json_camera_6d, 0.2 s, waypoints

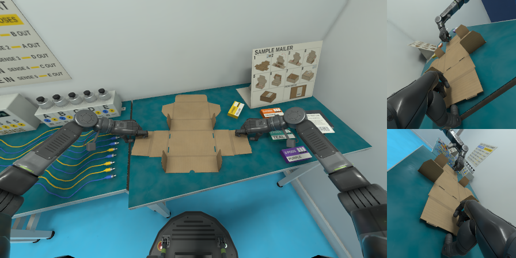R 243 44 675, -19 50 84, -97 -24 -8, 28, tips 16 17 107, 16 77 107, 6 43 74, -10 40 66, -22 39 60. L -258 50 667, 18 49 85, -96 28 5, 28, tips 16 -17 107, 16 -77 107, 6 -44 74, -10 -40 66, -22 -39 60. Base. Head 0 47. Camera 569, 0 -61 -79
{"right": {"position": [0.243, 0.044, 0.675], "rotation": [-0.167, 0.830, -0.533, -0.967, -0.244, -0.077], "gripper": 0.028, "thumb": [0.016, 0.017, 0.107], "index": [0.016, 0.077, 0.107], "middle": [0.006, 0.043, 0.074], "ring": [-0.010, 0.040, 0.066], "little": [-0.022, 0.039, 0.060]}, "left": {"position": [-0.258, 0.050, 0.667], "rotation": [0.212, 0.825, -0.524, -0.960, 0.277, 0.048], "gripper": 0.028, "thumb": [0.016, -0.017, 0.107], "index": [0.016, -0.077, 0.107], "middle": [0.006, -0.044, 0.074], "ring": [-0.010, -0.040, 0.066], "little": [-0.022, -0.039, 0.060]}, "base": [0.000, 0.000, 0.000], "head": [-0.001, 0.820]}

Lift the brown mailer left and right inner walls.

{"right": {"position": [0.242, 0.045, 0.674], "rotation": [-0.167, 0.830, -0.533, -0.967, -0.243, -0.076], "gripper": 0.028, "thumb": [0.016, 0.017, 0.107], "index": [0.016, 0.077, 0.107], "middle": [0.006, 0.043, 0.074], "ring": [-0.010, 0.040, 0.066], "little": [-0.021, 0.039, 0.059]}, "left": {"position": [-0.258, 0.050, 0.667], "rotation": [0.212, 0.825, -0.524, -0.960, 0.277, 0.047], "gripper": 0.028, "thumb": [0.016, -0.017, 0.107], "index": [0.016, -0.077, 0.107], "middle": [0.006, -0.043, 0.075], "ring": [-0.010, -0.041, 0.066], "little": [-0.021, -0.039, 0.060]}, "base": [0.000, 0.000, 0.000], "head": [-0.001, 0.820]}
